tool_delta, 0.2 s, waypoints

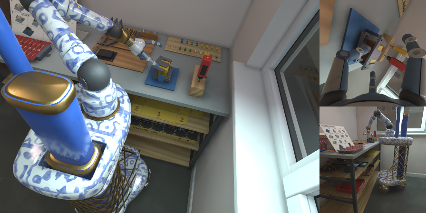R 34 662 868, 78 62 5, 61 -75 -24, 105, tips 0 -21 146, 70 40 147, -69 40 147. Base. Camera 1628, 8 78 62, 99 -10 0

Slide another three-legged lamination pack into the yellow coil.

R501503498525488508499t500499500i500500500m500500500 B500501500
